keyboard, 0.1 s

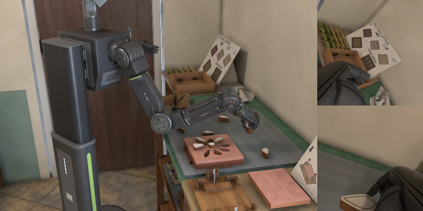R 369 707 1466, 4 94 33, 100 -2 -8, 13, tips 12 22 104, 14 57 105, 5 38 53, -9 34 48, -18 34 43. L -40 488 2070, 90 15 -40, -34 -33 -88, 81, tips 13 10 103, 18 -89 104, 3 -89 105, -11 -90 102, -24 -88 86. Base. Camera 811, -1 38 93, 100 3 0

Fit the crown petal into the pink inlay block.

R> a11 s5 q9 x13
